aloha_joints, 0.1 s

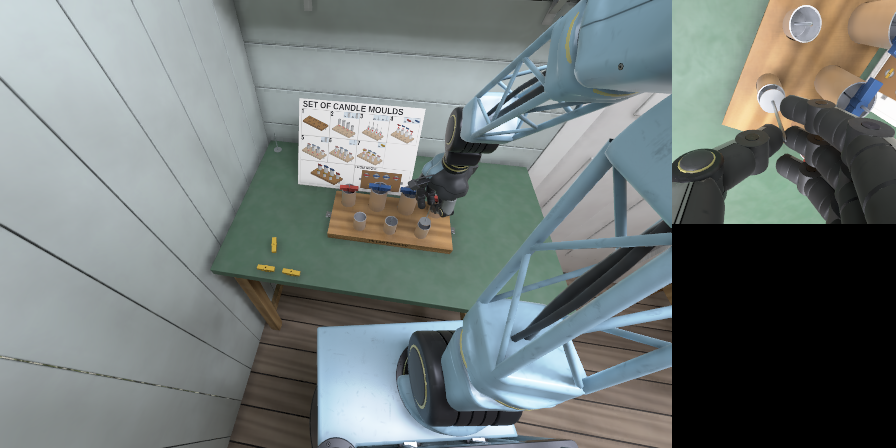R joints 2 1 -10 138 -3 31 -21, 490 -97 156, 18 -7 -98, 97 20 16, 0, tips 0 -13 175, 30 5 177, 0 9 179, -30 4 176. Torso joints 451. Base. Camera 12 200 746, 58 -3 -82, -5 -100 0
[0.035, 0.013, -0.170, 2.400, -0.049, 0.538, -0.361, 0.00, 0.000, -0.013, 0.175, 0.030, 0.005, 0.177, 0.000, 0.009, 0.179, -0.030, 0.004, 0.176, 0.451, 0.000, 0.000, 0.000]

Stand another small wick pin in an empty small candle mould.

[0.035, 0.017, -0.171, 2.408, -0.058, 0.527, -0.354, 0.00, 0.000, -0.008, 0.174, 0.030, 0.006, 0.177, 0.000, 0.003, 0.176, -0.030, 0.004, 0.176, 0.451, 0.000, 0.000, 0.000]
